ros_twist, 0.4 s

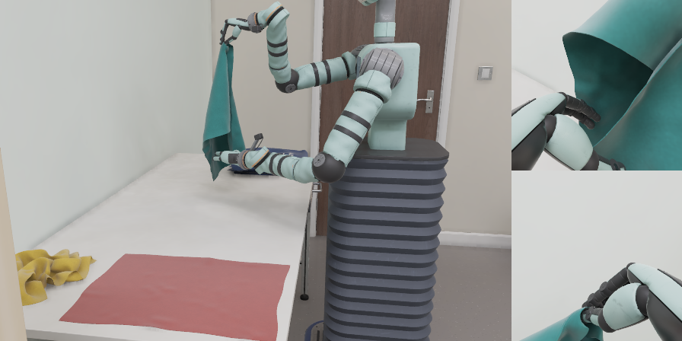R 528 -3 1374, 60 -16 -79, 76 -21 62, 0, tips 12 31 104, 18 39 105, 3 39 105. L 518 6 987, 30 -94 -17, -95 -30 0, 58, tips 13 -4 105, 17 -75 106, 3 -73 105. Base. Camera 159 1613 1359, 15 -96 -25, -99 -16 0

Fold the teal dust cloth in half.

right_twist: {linear: {x: 0.000, y: 0.000, z: 0.000}, angular: {x: 0.00, y: 0.00, z: 0.00}}
right_gripper: {position: 0.000}
right_thumb: {thumb_x: 0.000, thumb_y: 0.000, thumb_z: 0.000}
right_index: {index_x: 0.000, index_y: 0.000, index_z: 0.000}
right_middle: {middle_x: 0.000, middle_y: 0.000, middle_z: 0.000}
left_twist: {linear: {x: 0.000, y: 0.000, z: 0.000}, angular: {x: 0.00, y: 0.00, z: 0.00}}
left_gripper: {position: 0.045}
left_thumb: {thumb_x: 0.000, thumb_y: -0.012, thumb_z: 0.000}
left_index: {index_x: 0.000, index_y: 0.016, index_z: 0.000}
left_middle: {middle_x: 0.000, middle_y: 0.016, middle_z: 0.000}
cmd_vel: {linear: {x: 0.000, y: 0.000}, angular: {z: 0.000}}
